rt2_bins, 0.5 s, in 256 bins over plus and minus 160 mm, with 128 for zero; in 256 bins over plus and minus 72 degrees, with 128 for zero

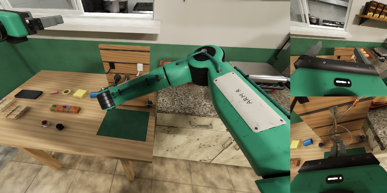R 658 112 208, 81 -13 -57, -16 -99 0, 8. L 583 297 592, 94 -33 -7, -33 -94 -3, 110. Camera 138 0 675, 72 -3 -69, -4 -100 0

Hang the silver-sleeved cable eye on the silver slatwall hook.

0 147 124 123 128 129 128 255 128 128 128 128 128 128 0
